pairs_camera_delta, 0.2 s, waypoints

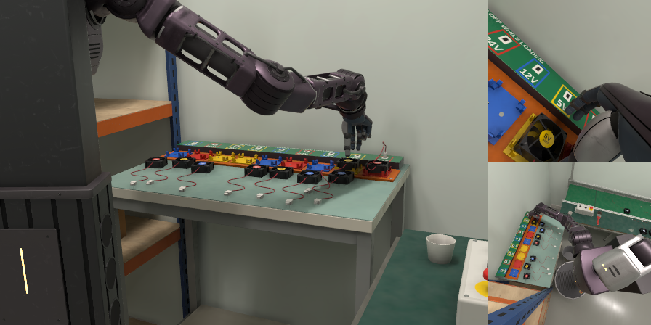R 275 -34 1344, 4 97 26, 43 -25 87, 64, tips 13 1 105, 20 77 105, 5 77 105, -8 34 52, -18 33 48. Base. Camera 379, -3 -97 -25

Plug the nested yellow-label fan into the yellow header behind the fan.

position x=+0 y=-7 z=-2 rotation rx=+0.0 ry=-0.1 rz=+0.0 grip=-1 thumb thumb_x=+0 thumb_y=+1 thumb_z=-1 index index_x=+0 index_y=+0 index_z=+0 middle middle_x=+0 middle_y=+0 middle_z=+0 ring ring_x=+0 ring_y=+0 ring_z=+1 little little_x=+1 little_y=+0 little_z=+1 | base forward=+0 left=+0 turn_left=+0.0
